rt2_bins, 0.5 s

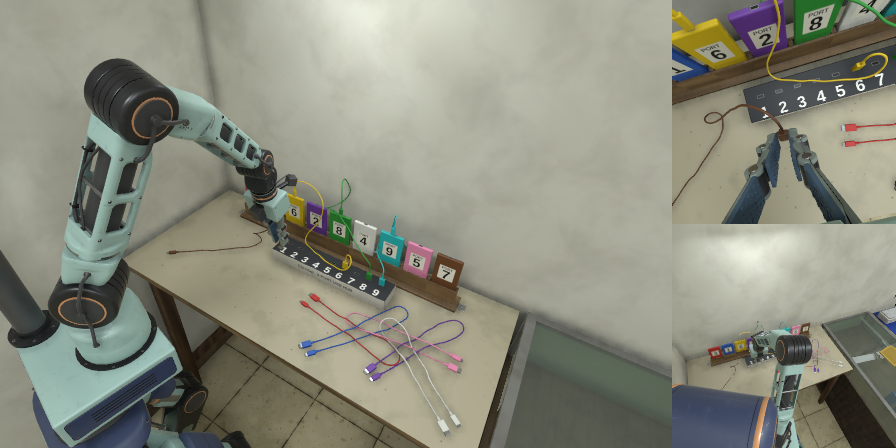R 485 45 148, 24 7 -97, 21 -98 -2, 15. Base. Camera -19 -635 865, 57 53 -62, 70 -72 3

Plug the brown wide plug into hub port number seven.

0 173 43 131 139 70 128 255 128 128 128
